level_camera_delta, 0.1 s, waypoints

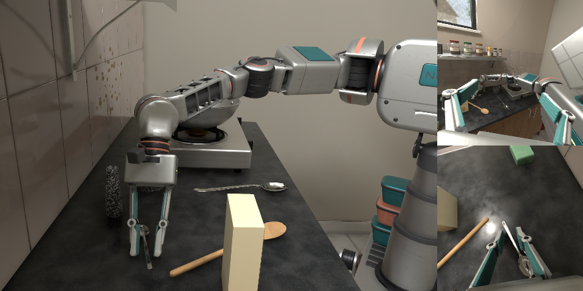R -118 407 551, 1 88 -48, -100 0 -2, 32. L 606 -74 633, -89 7 46, 46 12 88, 144. Camera 429, 2 33 94, 100 -6 0

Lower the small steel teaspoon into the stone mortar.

R500501500500500500468 L500500500
